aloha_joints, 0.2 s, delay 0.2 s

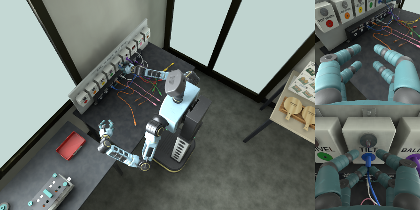R joints 34 18 -36 101 -4 -64 131, 657 -118 211, 91 3 -41, 4 -100 0, 29, tips 19 -22 131, 19 22 131, -19 10 131, -19 -7 131. L joints -19 38 48 119 104 -85 41, 400 359 255, 59 -69 -42, -76 -65 0, 22, tips 19 19 131, 19 -19 131, -19 -19 131, -19 19 131. Torso joints 664. Base. Camera -206 664 1731, 24 -39 -89, -82 -57 3
[-0.329, 0.669, 0.842, 2.078, 1.822, -1.480, 0.717, 0.20, 0.019, 0.019, 0.131, 0.019, -0.019, 0.131, -0.019, -0.019, 0.131, -0.019, 0.019, 0.131, 0.597, 0.320, -0.632, 1.758, -0.076, -1.113, 2.284, 0.26, 0.019, -0.022, 0.131, 0.019, 0.022, 0.131, -0.019, 0.010, 0.131, -0.019, -0.007, 0.131, 0.664, 0.000, 0.000, 0.000]

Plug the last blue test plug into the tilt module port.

[-0.330, 0.667, 0.845, 2.080, 1.823, -1.481, 0.717, 0.20, 0.019, 0.019, 0.131, 0.019, -0.020, 0.131, -0.019, -0.019, 0.131, -0.019, 0.020, 0.131, 0.578, 0.327, -0.628, 1.794, -0.092, -1.121, 2.289, 0.26, 0.019, -0.022, 0.130, 0.019, 0.023, 0.132, -0.019, 0.000, 0.127, -0.019, 0.002, 0.127, 0.664, 0.001, 0.000, 0.000]
